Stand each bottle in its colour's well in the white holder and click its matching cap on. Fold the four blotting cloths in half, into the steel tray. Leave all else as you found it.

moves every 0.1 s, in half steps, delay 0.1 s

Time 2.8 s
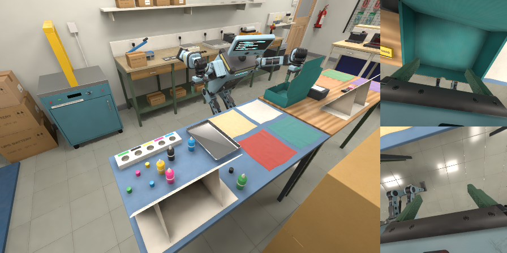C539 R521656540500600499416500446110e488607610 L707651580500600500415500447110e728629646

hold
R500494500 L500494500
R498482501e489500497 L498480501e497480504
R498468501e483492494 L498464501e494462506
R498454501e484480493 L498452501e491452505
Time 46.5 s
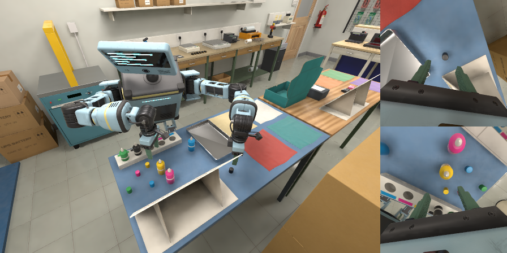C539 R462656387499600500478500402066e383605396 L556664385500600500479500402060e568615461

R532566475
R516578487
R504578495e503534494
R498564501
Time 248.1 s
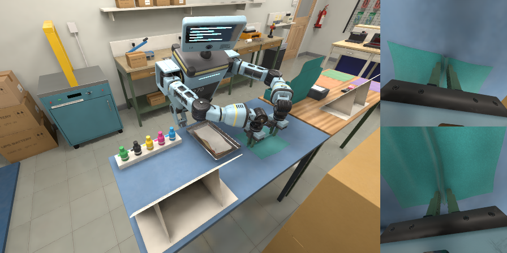C539 R595687431500600499551500414014e517627438 L635687456500600500551500414016e646623531

R500506500500500500497
L503508501500500500497
R500508500503500501497
L500506500500500500497
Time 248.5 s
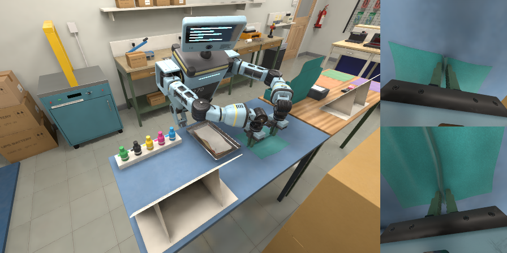C539 R595687431500600499551499414009e517627438 L635687456500600500551500414012e646623531

R498508501500500500497
L502508499500500500497
hold
R499506498501500502497
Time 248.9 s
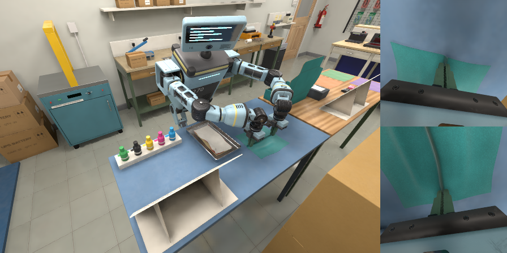C539 R594687432500600499551499414003e517628438 L635687456500600500551500414003e646623531

R499508498
hold
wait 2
R499508498500500500507
hold
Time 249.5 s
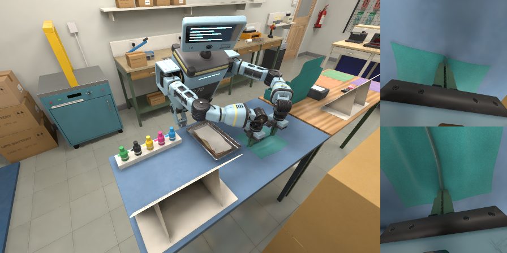C539 R594687432500600500551500414002e517628438 L635687456500600500551500414003e646623531

hold
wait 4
R501508497501500502504 L503508501500500500497
hold
hold
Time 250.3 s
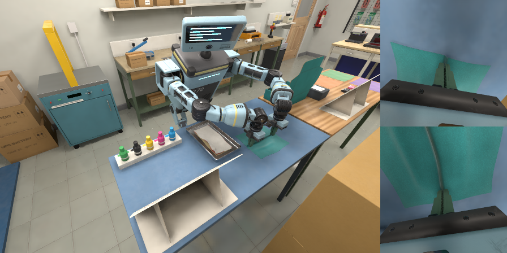C539 R594687432500600500551500414002e517628438 L635687456500600500551500414002e646623531

L502508499500500500504
hold
hold
R499498498 L503498501
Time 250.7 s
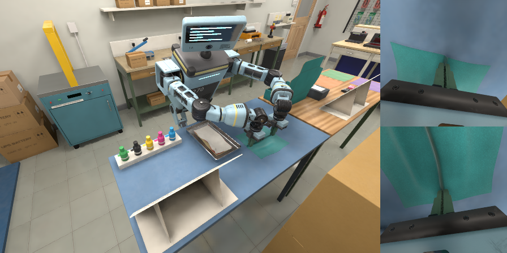C539 R594687432500600500551500414002e517628438 L635687456500600500551500414002e646623531

R501486497 L501488502
R501472497500498500500 L500472500500498500500
R500460500 L500460500
R500458500 L498456501
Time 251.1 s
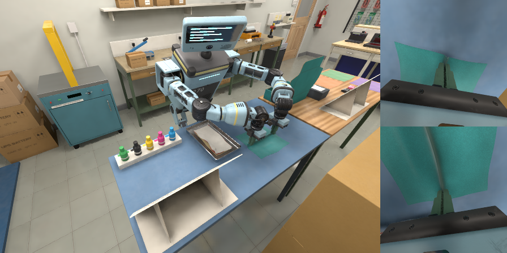C539 R595683431500600500551500414002e517626438 L635683456500600500551500414002e647622532

R500458500 L498458501501498502500
R500458500500498500500 L500460500
R501458497 L500458500
R501458497 L498458501
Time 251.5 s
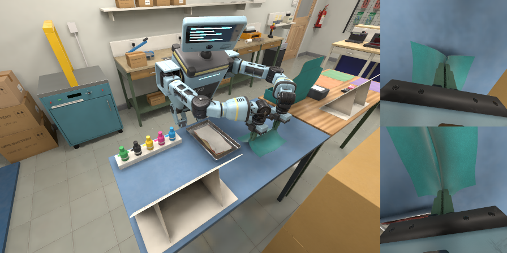C539 R595674431500600500552500415002e517622437 L635674456500600500552500415002e647618532

R500460500 L498458501500498500500
R500460500501498502500 L501458502
R502458499e504468503 L501458502
R502458499e504470503 L500458500
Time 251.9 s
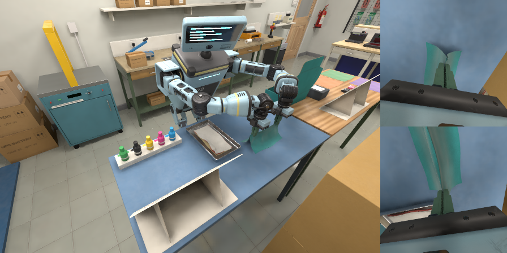C539 R595664431499600500553501415002e518617437 L635665456500600500553500415002e648614532

R500458500500498500500 L498458501500498500500
R500460500 L498460501
R500460500 L500460500
R500468500 L500468500
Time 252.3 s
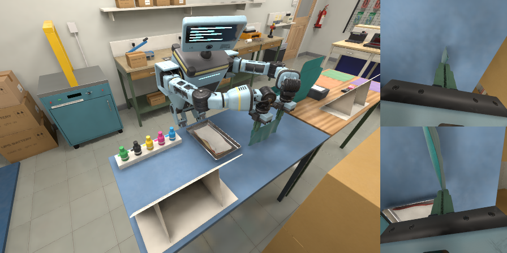C539 R595655431499600500554500416002e518611437 L635655456500600500554500416002e648609532

R502478499 L500478500
R500490500 L500490500
R500498500 L500498500500498500500
hold
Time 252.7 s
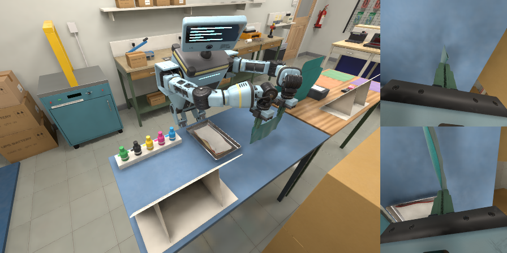C539 R595651431499600500554501416002e519609438 L635651456500600500554500416002e647607532

hold
hold
hold
hold
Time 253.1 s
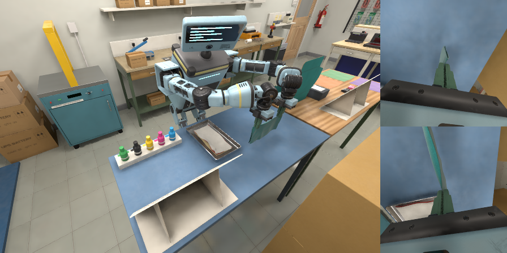C539 R595651431499600500554501416002e519609438 L635651456500600500554500416002e647607532

R500500500
B499498500
B498493500
B496487500
